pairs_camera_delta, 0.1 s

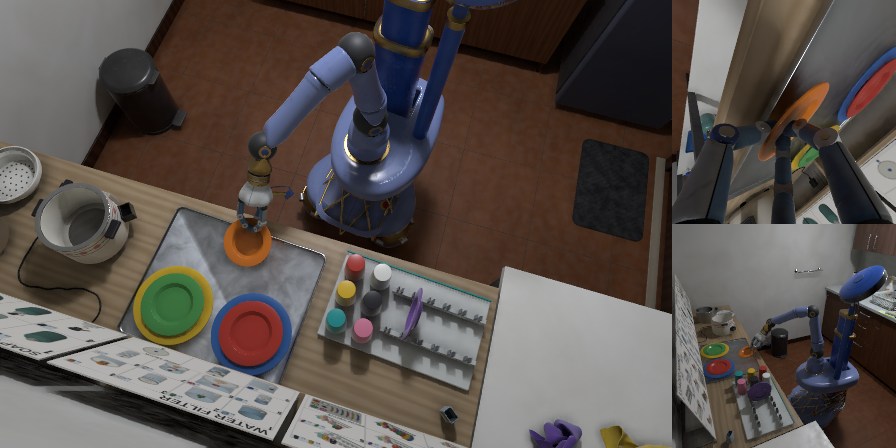R -238 9 1312, -20 82 53, -27 47 -84, 0, tips 0 -13 143, 5 1 145, -4 1 145. Base. Camera 1282, 1 -34 -94

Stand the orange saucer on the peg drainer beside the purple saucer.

position x=+7 y=-10 z=-34 rotation rx=+0.6 ry=+4.4 rz=+1.6 grip=+39 thumb thumb_x=+0 thumb_y=+25 thumb_z=-16 index index_x=-35 index_y=-19 index_z=-38 middle middle_x=+37 middle_y=-20 middle_z=-39 | base forward=+0 left=+0 turn_left=+0.0
